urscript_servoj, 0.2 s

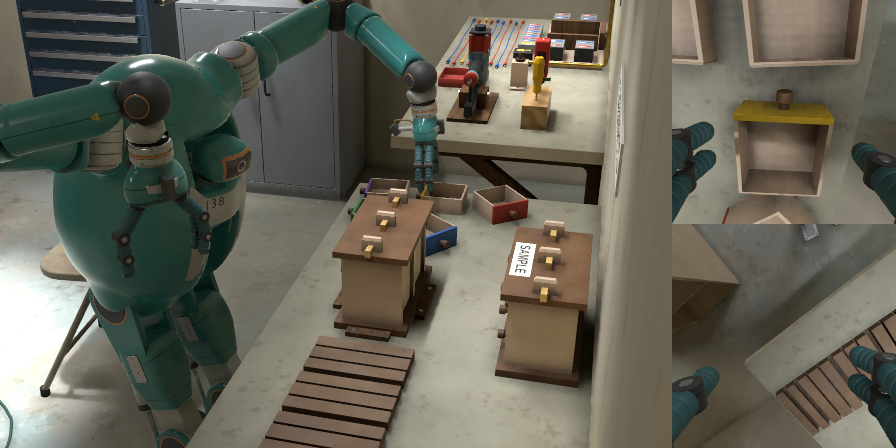R joints 101 108 -73 103 111 -103 -44, 351 -464 285, 1 0 -100, 42 91 1, 98, tips 0 -58 146, 12 56 147, -12 57 147. L joints 91 96 -95 109 95 -64 -49, 424 428 73, 12 2 -99, -18 98 0, 103, tips 0 61 146, 12 -60 146, -12 -60 146. Torso joints 479. Base. Camera 1092 -1368 885, -41 80 -44, 90 45 -2
servoj([1.7613, 1.8808, -1.2665, 1.7966, 1.9452, -1.8037, -0.7719]) # right
rq_move(57) # right
set_thumb([0.000, -0.058, 0.146]) # right
set_index([0.012, 0.056, 0.147]) # right
set_middle([-0.012, 0.057, 0.147]) # right
servoj([1.5867, 1.6763, -1.6635, 1.8960, 1.6570, -1.1186, -0.8576]) # left
rq_move(46) # left
set_thumb([0.000, 0.061, 0.146]) # left
set_index([0.012, -0.060, 0.146]) # left
set_middle([-0.012, -0.060, 0.146]) # left
set_torso([0.479])
set_base([0.000, 0.000, 0.0000])

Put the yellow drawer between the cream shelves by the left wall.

servoj([1.7618, 1.8793, -1.2667, 1.7987, 1.9435, -1.8033, -0.7697]) # right
rq_move(56) # right
set_index([0.012, 0.056, 0.146]) # right
servoj([1.5510, 1.6569, -1.6737, 1.8893, 1.6326, -1.0766, -0.8460]) # left
rq_move(45) # left
set_index([0.012, -0.060, 0.147]) # left
set_middle([-0.012, -0.060, 0.147]) # left
set_base([0.000, 0.000, -0.0001])
